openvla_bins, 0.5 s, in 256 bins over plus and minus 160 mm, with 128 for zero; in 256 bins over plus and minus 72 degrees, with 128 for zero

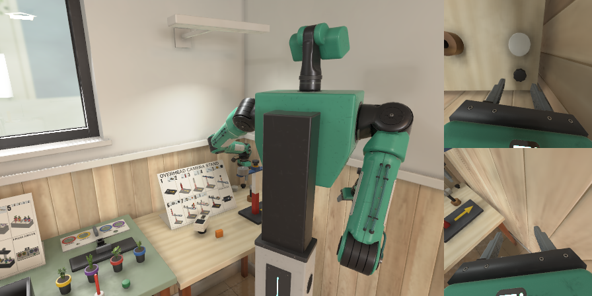R 584 239 1234, 6 42 91, 100 0 -7, 69. L 153 201 1843, 2 96 27, -42 -23 88, 56. Base. Camera 766, -3 -96 -26

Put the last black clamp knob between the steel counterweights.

128 128 128 128 128 128 160 129 127 129 128 128 128 131 128 128 128
